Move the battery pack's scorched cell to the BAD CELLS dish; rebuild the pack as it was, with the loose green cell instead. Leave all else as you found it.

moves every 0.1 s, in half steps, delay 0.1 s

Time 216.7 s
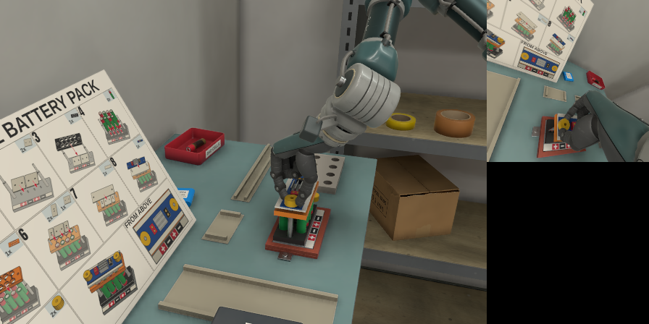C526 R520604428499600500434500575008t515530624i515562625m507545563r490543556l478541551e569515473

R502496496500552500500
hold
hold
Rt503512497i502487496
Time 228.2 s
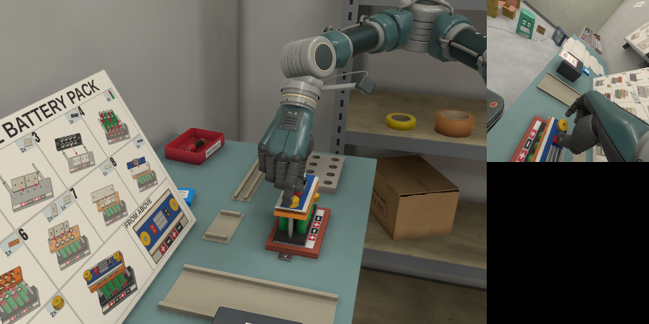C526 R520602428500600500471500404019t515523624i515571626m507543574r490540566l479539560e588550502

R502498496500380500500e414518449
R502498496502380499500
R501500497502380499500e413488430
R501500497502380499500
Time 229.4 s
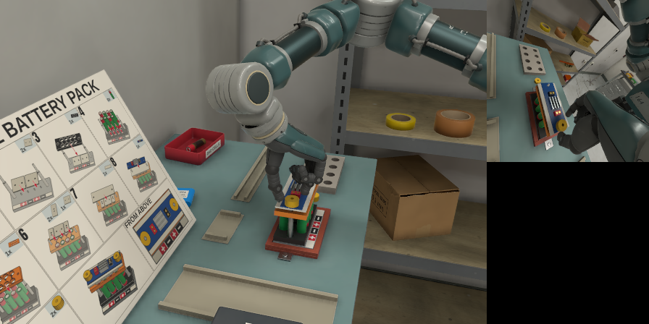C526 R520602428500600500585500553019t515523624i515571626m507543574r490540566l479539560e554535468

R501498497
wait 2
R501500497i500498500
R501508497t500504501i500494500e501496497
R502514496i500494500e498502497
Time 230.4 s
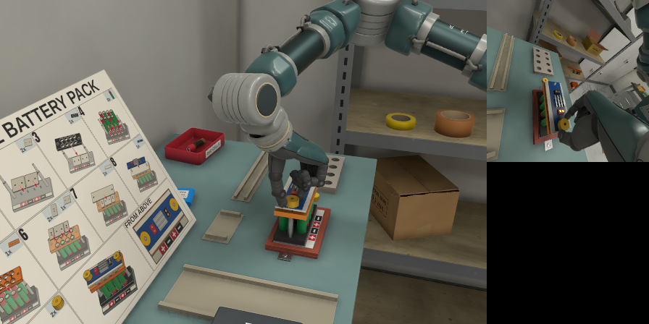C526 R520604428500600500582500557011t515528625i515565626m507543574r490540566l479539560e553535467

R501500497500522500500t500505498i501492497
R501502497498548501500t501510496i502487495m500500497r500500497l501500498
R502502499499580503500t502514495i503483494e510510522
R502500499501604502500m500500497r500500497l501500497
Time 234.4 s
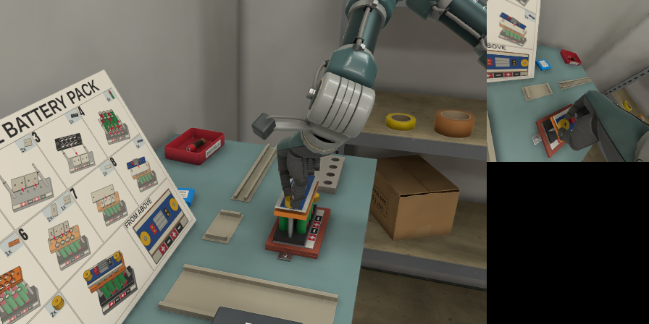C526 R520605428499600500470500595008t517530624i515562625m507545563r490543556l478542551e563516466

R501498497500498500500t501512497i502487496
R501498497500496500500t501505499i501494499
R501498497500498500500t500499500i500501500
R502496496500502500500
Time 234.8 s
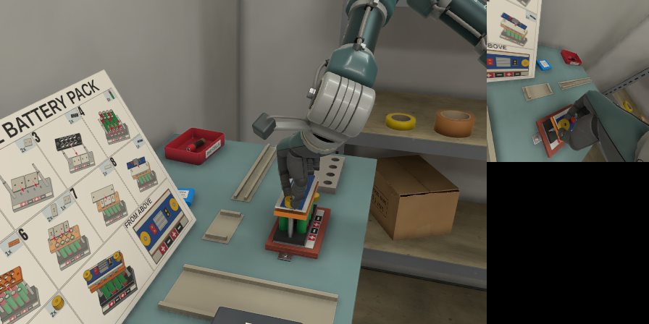C526 R520605428500600500469500595009t516530624i515563626m507545563r490543556l478542551e563516466

R501486497500504500500t500498500i500501500
R503474501502500499500t500498500i500501500
R510466522502486499500t500496500i500503500
R522468548500468500500t500494500i500507499m500499505r500498503l500499504
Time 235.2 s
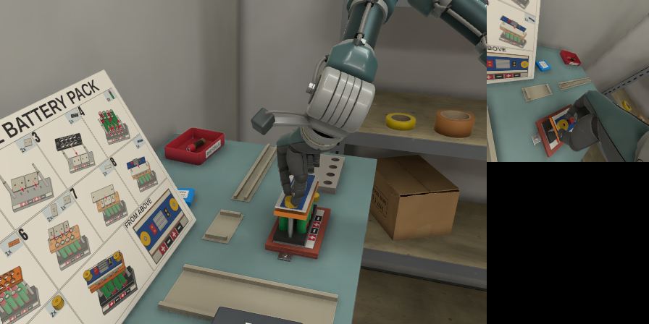C526 R520602428500600500470500595012t516528624i515565626m507545563r490543556l478542551e564515466

R532480582500446500500t499496500m500499506r500497504l500499503
R540492601500432500500m500500506r500498506l501498506e637524627
R543500608499426498500t499499500i500501500m499500506l501499503e665550633
R544500606499426498500m499500505l500500503e683572621
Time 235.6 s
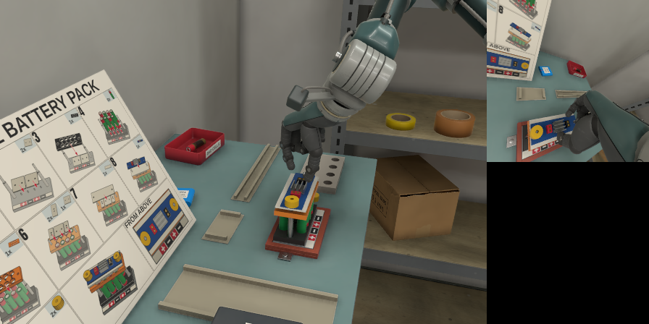C526 R525598443500600500440500580020t516523624i515571625m507544569r490540560l478540555e583515485

R542504599500430500500r500500502l500500502e684594596
R538512590501434502500m500500502r500500502l501499502e673618572
R530532567503450501500r500500502l501500501e625622547
R518556541503468501500r500500502l500500501e570602526
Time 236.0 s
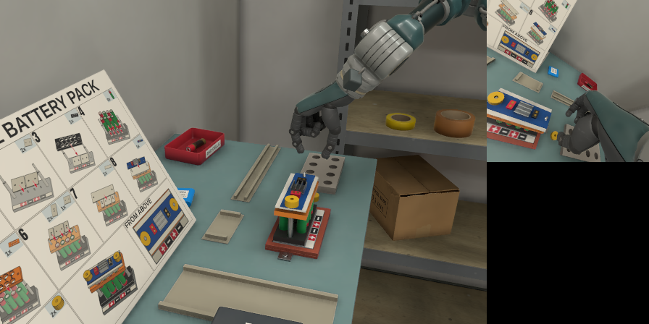C526 R534599466500600499407500538020t515523624i515572625m506543574r490540564l479539559e625539507

R507576517502486499500l500500501e524578515
R503582505e504558509
R503568501500500500500e499542506
R503546498e499530503
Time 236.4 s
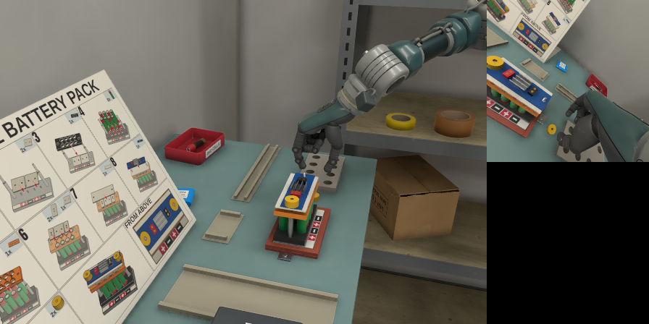C526 R536612469500600500404500529020t515523624i515572625m506543574r490540566l479539560e627549510

R501522497e501520502
hold
R501500497
hold
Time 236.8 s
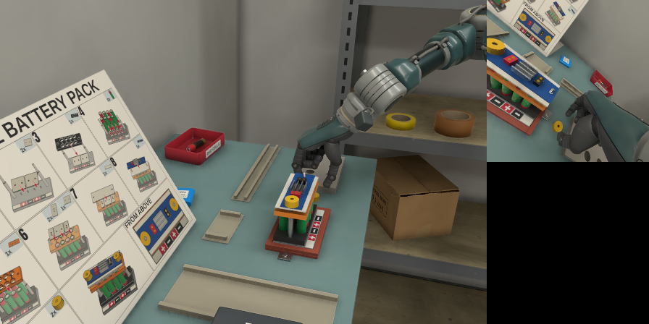C526 R536619470500600500404500529020t515523624i515572625m506543574r490540566l479539560e626553510

hold
hold
R501508497
R499516498
R499526498e496514501
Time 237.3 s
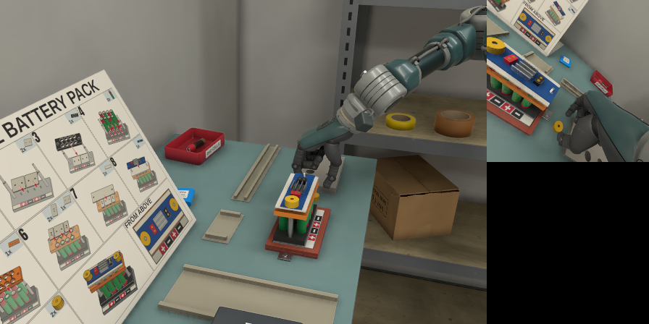C526 R536620470500600500404500529020t515523624i515572625m506543574r490540566l479539560e626553510

R501530497e496516501
R501528497e498518501
R501520497e497512499
R501510497e500504500
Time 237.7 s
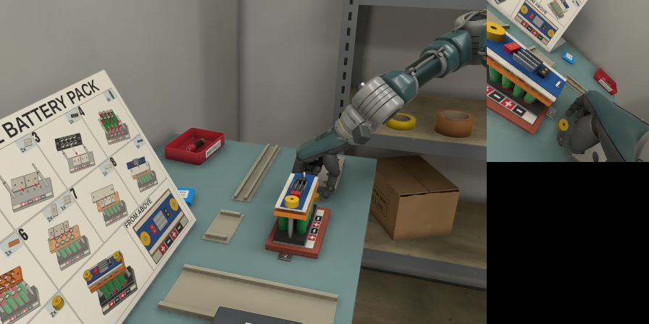C526 R535626470500600500404500529020t515523624i515572625m506543574r490540566l479539560e624556510

hold
hold
hold
Rt500504500i500496500
hold
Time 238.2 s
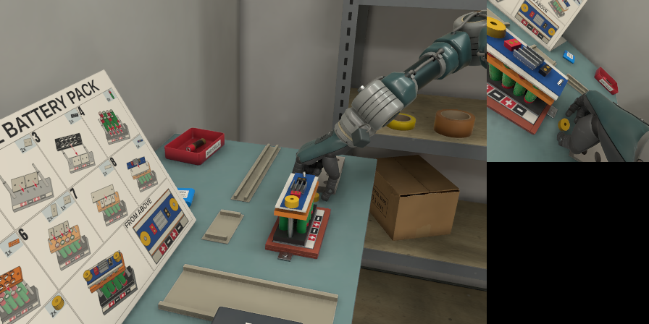C526 R535626470500600500404500529020t515523624i515572625m506543574r490540566l479539560e624556510

Rt500504500i500496500
Rt500504500i500496500
Ri500496500
Rt500503500i500496500
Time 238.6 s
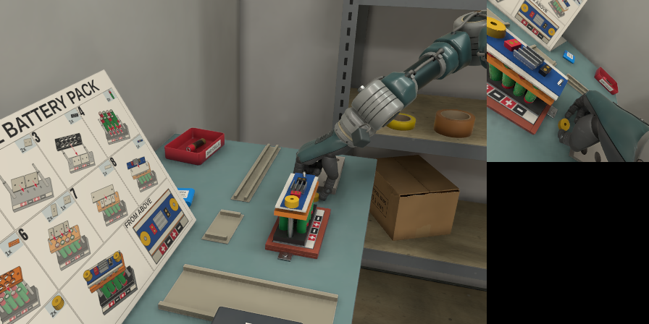C526 R535626470500600500404500529012t515528624i516567625m506543574r490540566l479539560e624556510

Rt500504500i500496500
Ri500496500
Rt500502499i500498499
Rt500507498i501493498m500500498r500500498l500500498
Rt501512496i502488496m500500497r500500497l501500497
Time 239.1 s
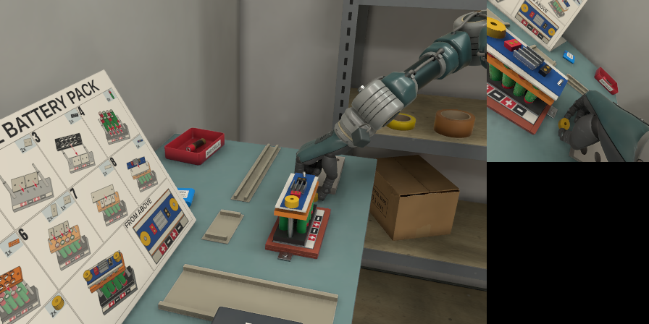C526 R535626470500600500404500529008t515530624i516564625m506543574r490540565l479539559e624556510

Rt501513496i502487496m500500497r500500497
R501492497t501513496m500500497r500500497l501501497
R501480497i501487496m500500497r500500497
R501458497m500500497r500500497l500500498
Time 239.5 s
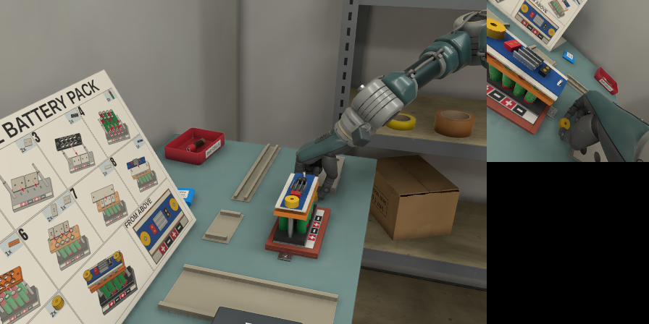C526 R535626470500600500404500529007t515531624i516563625m506544570r490540562l479540556e624556510

R502434499i502487496m500500497r500500497l500500498
R502410499
R501396497500498500500m500500497r500501497l500501498
R500406493500480500500
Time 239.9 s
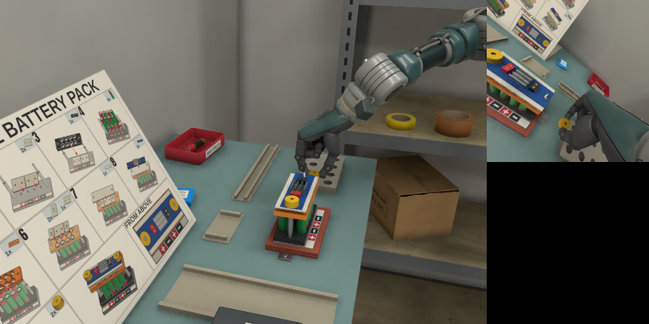C526 R536611470500600500404500529007t515531624i516563625m506544567r490540559l479540553e627554510

R498434489502452499500m500500497l500501498
R497466488501428497500m500501498r499501499
R496486486499414498500
R496498486498408501500e503500498
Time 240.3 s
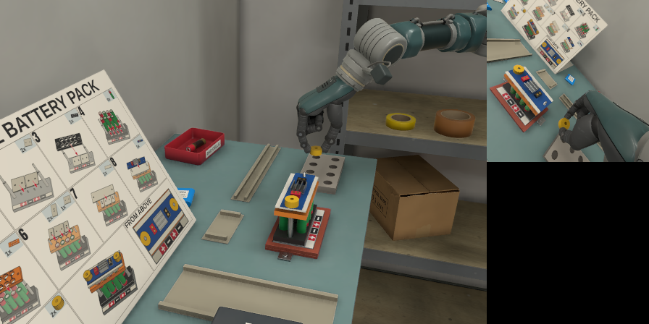C526 R535599468501600500401501485007t515531624i516563625m506545563r490541556l478541551e632553510

R494500484498406501500r500502499l500501500
R494498484500404500500
R496500483500400500500
R495500482500394500500
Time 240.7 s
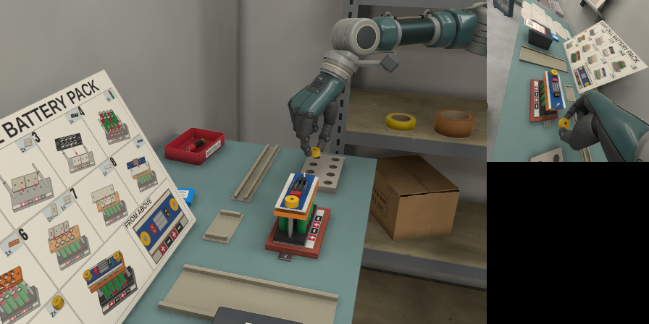C526 R534599466500600500425501434008t515531624i516563625m506545563r490543556l478542551e628552510

R495500482500392500500e413486495
R495498482500392500500e404482489
R495498482499392498500e397484482
R493498483499390498500e392490475
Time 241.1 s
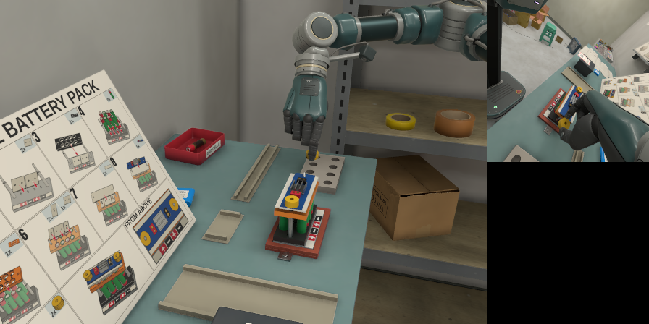C526 R532599462500600501499501400008t515531624i516563625m506545563r490543556l478542551e606548508

R493498483500392500500e396496470
R493500483500392500500e402494464
R495500482500392500500e406494459
R495498482502392499500e414494457
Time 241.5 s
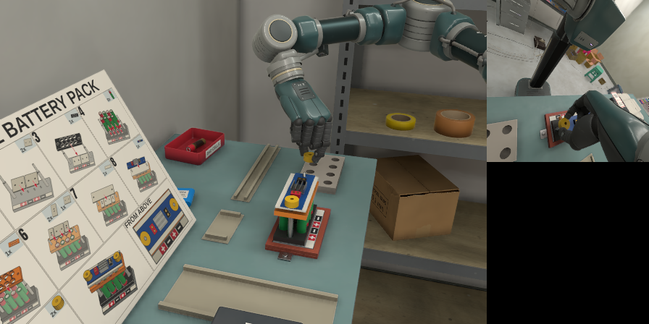C526 R531599460500600500561500421008t515531624i516563625m506545563r490543556l478542551e591547503

R494498484502392499500e424484454
R494498484500392500500e438454450
R493498483500394500500e449432445
R495498482502394499500e461444452
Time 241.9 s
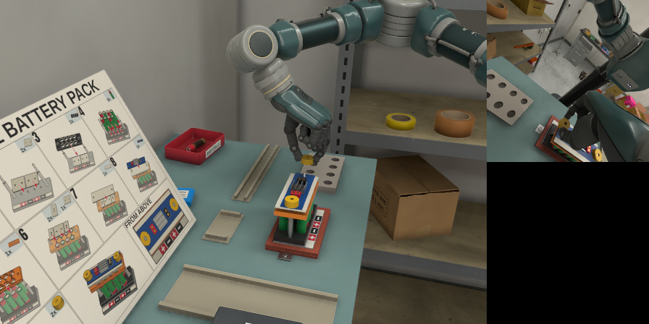C526 R529599457499600499599500485008t515531624i516563625m506545563r490543556l478542551e576542494

R496498483502398499500e470464462
R496500486499408498500e482466469
R496506491500436500500e488476479
R499512491500466500500
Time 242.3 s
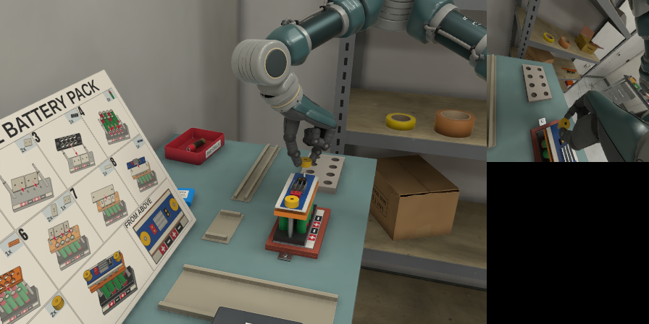C526 R528600454500600500585500553008t515531624i516563625m506545563r490543556l478542551e569531485

R499510496500488500500
R501504497
hold
Rt502512497
hold
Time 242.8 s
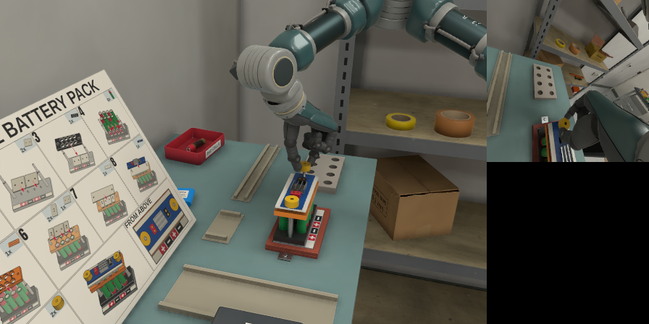C526 R528601453500600500582500558008t515531624i516563625m506545563r490543556l478542551e569532484

hold
hold
R502504499
R502508499
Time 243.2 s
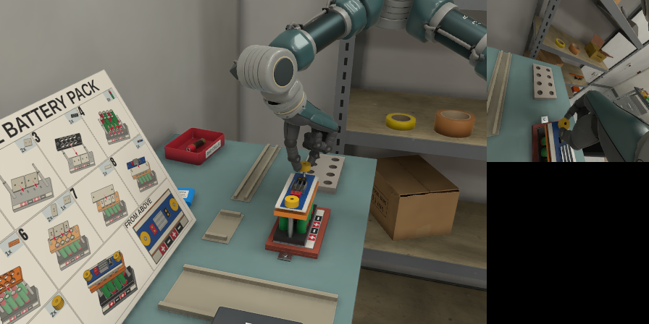C526 R528601453500600500582500557008t516531624i516563625m506545563r490543556l478542551e569532485

R502510499
R502510499
R501510497
R501508497
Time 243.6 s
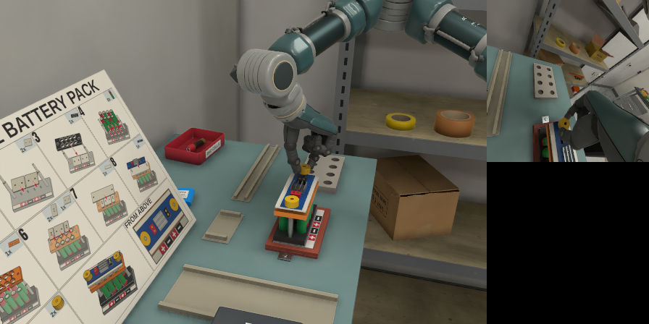C526 R528603454500600500582500557008t516531624i516563625m506545563r490543556l478542551e569533485

R501504497
hold
hold
R501502497500522500500
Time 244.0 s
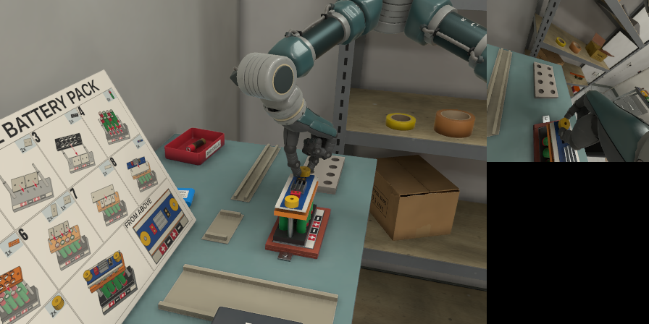C526 R528604454500600500582500557008t516531624i516563625m506545563r490543556l478542551e568533485

R501502497500550500500e499506503
R502502499500582500500
R502504499501604502500e515514519
R502504499501618502500
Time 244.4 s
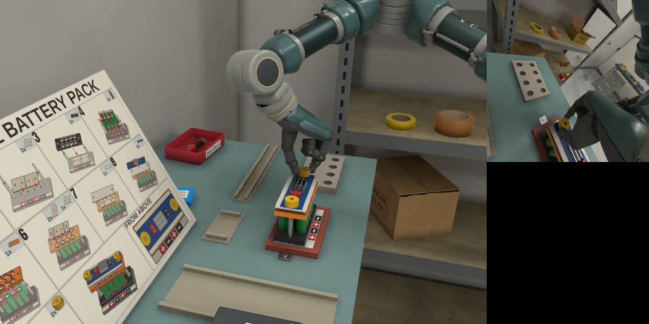C526 R528604454500600500598500521008t515531624i516563625m506545563r490543556l478542551e569534486

R502504499500620500500e540512536
R502504499500622500500
R502504499500622500500
R503504498498622501500
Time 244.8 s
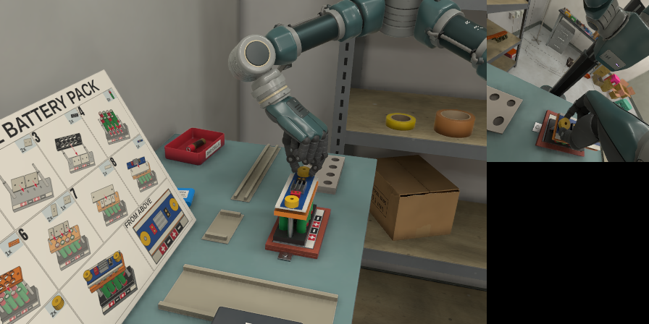C526 R528604454500600501581500442008t515531624i516563625m506545563r490543556l478542551e576537492

R503504498499620503500e596534559
R503504498501620502500
R503504498500622500500
R503504498500620500500e601504529
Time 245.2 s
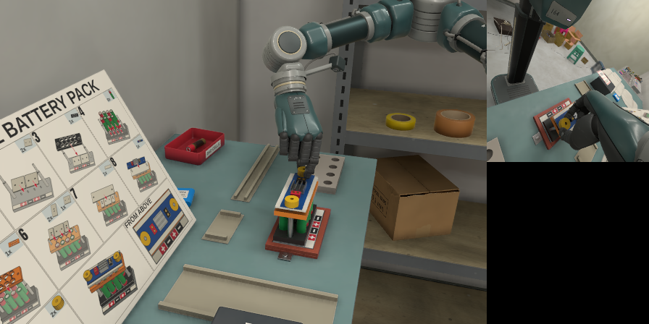C526 R528604454500600501511501401008t515531624i516563625m506545563r490543556l478542551e594542503

R503506498499616503500
R502504496499602503500e576488510
R503504498498588501500
R502506496500580500500
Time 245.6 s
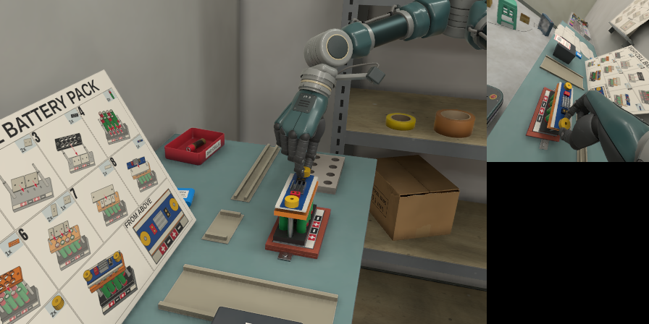C526 R528604454500600500435500424007t515531624i516563625m506545563r490543556l478542551e614540507

R502504496500578500500t503513496e530498502
R504504495501574502500e521514506
R503506498502574499500e508526509
R502504496502578499500e490528507
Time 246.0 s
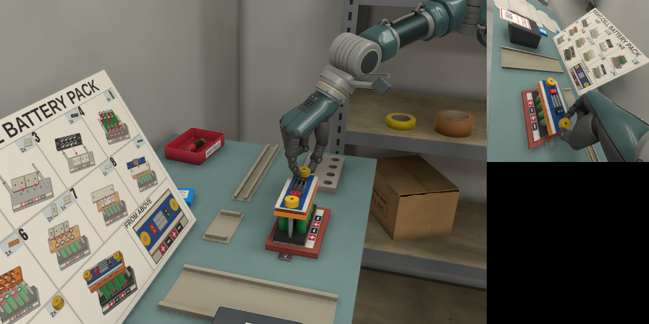C526 R528604454500600500408500461007t515531624i516563625m506545563r490543556l478542551e618540508

R502504496501586502500
R502502496501592502500
R502502496501602502500
R502502496503610501500
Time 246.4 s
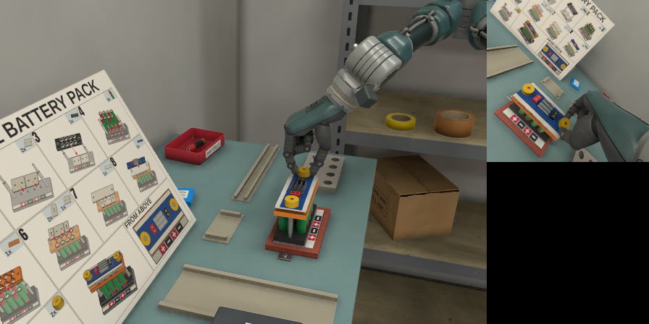C526 R528604454500600499402500520007t516532624i516563625m506545563r490543556l478542551e613542508

R501502497503616501500e382460456
R499502496503618501500
R501502497503602501500
R502502496502578499500e429490461
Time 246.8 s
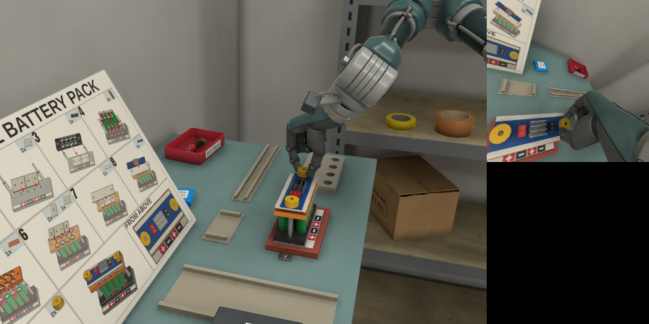C526 R528605454500600500445500584008t515531624i516563625m506545563r490543556l478542551e591534500

R502500496500546500500
hold
hold
R501502497502498499500t503511497i501489497
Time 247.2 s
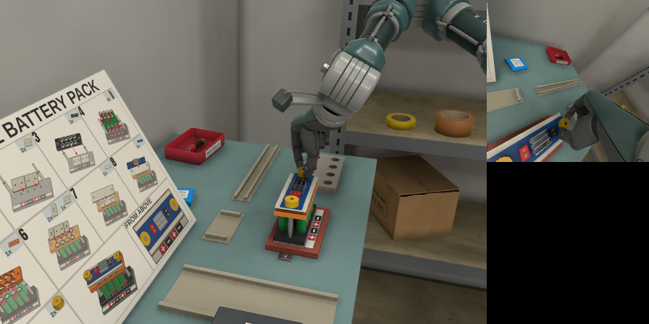C526 R528605454500600500470500595008t515531624i516563625m506545563r490543556l478542551e581533494

R501502497502496499500t501505499i500495499
R501500497500496500500t499500500i500501500
R501496497500494500500t500499500
R501488497500476500500t500498500i501501500
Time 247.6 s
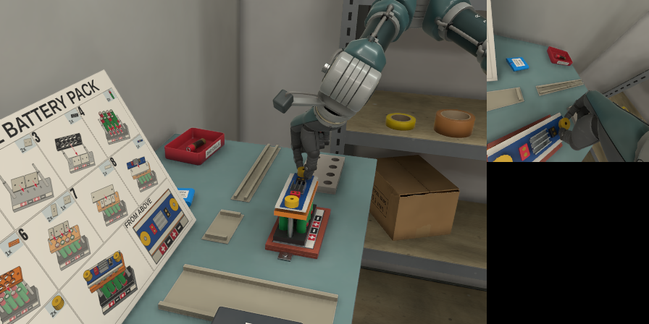C526 R528604454500600500467500594010t515530624i515565625m506545563r490543556l478542551e582533495

R502482499500452500500t500498500i500502500
R503484498500420500500t500495500i500504500m500500501e584506543
R503492498500396500500t500494500i500505500m500499505r500499502l500500503e608522551
R503498498500386500500i500504500m500498507r500498506l501498505
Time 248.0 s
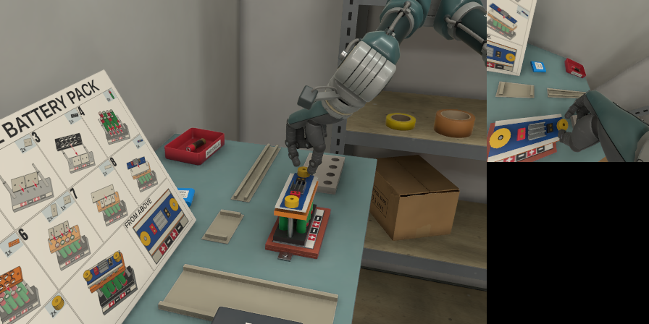C526 R528602454500600500433500574015t515526624i516568625m506545564r490543556l478542551e590533499

R503500498500386500500m500499507r500499504l501497506
R501502497500394500500m500500505r500499506
R499500496500404500500t500499500m500501504r500499505l500500502e575536520
R499500496498410501500r500498503l500500502
